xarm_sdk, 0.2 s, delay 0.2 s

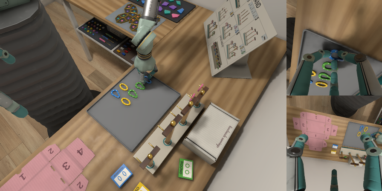R 452 22 436, 0 0 -100, 0 100 0, 142, tips 0 -82 147, 71 41 147, -71 41 147. L 297 433 22, 0 0 -100, 28 96 0, 23, tips 0 19 146, 17 -10 145, -17 -10 146. Base. Camera 742 191 690, -46 23 -86, 50 87 -3
right.set_servo_cartesian([452.3, 22.4, 435.6, -179.9, -0.1, -180.0])
right.set_gripper_position(850)
right.move_thumb(0.0, -81.8, 146.7)
right.move_index(70.7, 40.8, 146.7)
right.move_middle(-70.7, 40.8, 146.7)
left.set_servo_cartesian([297.5, 432.6, 22.0, 180.0, 0.0, 164.0])
left.set_gripper_position(138)
left.move_thumb(0.0, 18.6, 145.7)
left.move_index(16.7, -10.2, 145.5)
left.move_middle(-17.5, -10.4, 146.0)
base.move(0.0, 0.0, 0.0)

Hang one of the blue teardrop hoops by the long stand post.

right.set_servo_cartesian([452.6, 22.6, 435.6, -179.9, -0.2, -180.0])
left.set_servo_cartesian([312.7, 433.2, 52.2, 177.0, 4.6, 163.9])
left.set_gripper_position(48)
left.move_thumb(0.0, 15.1, 144.7)
left.move_index(11.8, -7.5, 143.4)
left.move_middle(-11.3, -6.2, 143.6)
base.move(0.1, -0.1, 0.0)
